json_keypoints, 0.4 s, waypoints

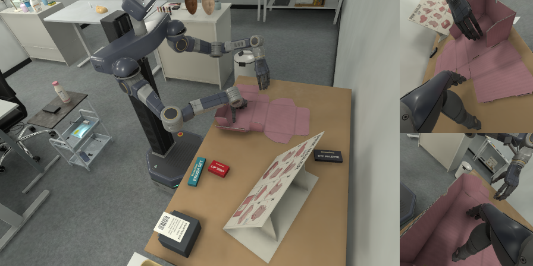R 514 40 802, 1 -3 -100, -17 98 -3, 96, tips 15 -10 124, 21 103 125, 4 106 126, -13 104 121, -28 102 103. L 548 332 823, 8 12 -99, -46 88 7, 96, tips 15 12 123, 21 -104 125, 4 -106 125, -12 -107 122, -27 -102 104. Base. Camera 906 -851 1694, -41 55 -72, 87 48 -13
{"right": {"points": [512.9, 43.4, 922.1, 523.9, -17.2, 803.9, 503.7, 97.0, 800.5], "thumb": [14.7, -10.2, 123.5], "index": [21.3, 103.0, 125.2], "middle": [3.9, 105.7, 125.6], "ring": [-12.5, 103.8, 121.3], "little": [-27.7, 102.2, 103.5]}, "left": {"points": [537.9, 317.3, 941.5, 521.0, 383.5, 827.1, 574.7, 281.0, 818.6], "thumb": [15.3, 11.9, 122.7], "index": [21.3, -104.5, 124.7], "middle": [3.7, -105.9, 125.4], "ring": [-12.5, -107.1, 122.0], "little": [-27.3, -101.7, 103.6]}, "base": [0.0, 0.0, 0.000]}

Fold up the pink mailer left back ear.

{"right": {"points": [511.8, 45.9, 904.0, 522.7, -15.0, 786.0, 502.6, 99.2, 782.2], "thumb": [14.8, -9.8, 123.7], "index": [21.2, 102.9, 125.3], "middle": [4.1, 103.6, 125.6], "ring": [-12.5, 104.0, 121.3], "little": [-27.6, 102.4, 103.5]}, "left": {"points": [546.3, 310.9, 912.5, 531.1, 383.9, 802.0, 585.0, 282.1, 788.3], "thumb": [15.4, 12.0, 122.7], "index": [21.3, -105.8, 124.5], "middle": [3.8, -105.4, 125.2], "ring": [-12.4, -107.0, 122.0], "little": [-27.8, -104.1, 102.3]}, "base": [0.0, -0.1, 0.000]}
